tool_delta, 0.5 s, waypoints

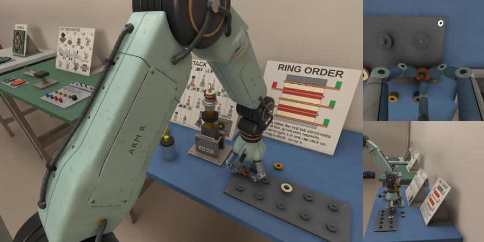R 170 542 462, 0 100 -1, -45 1 90, 25, tips 0 -23 133, 18 9 133, -17 10 133. Base. Camera 559, -5 57 82, 100 8 0

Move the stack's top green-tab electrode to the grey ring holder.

R500500492500500500505t500496500i503501500m497501500 B500500500
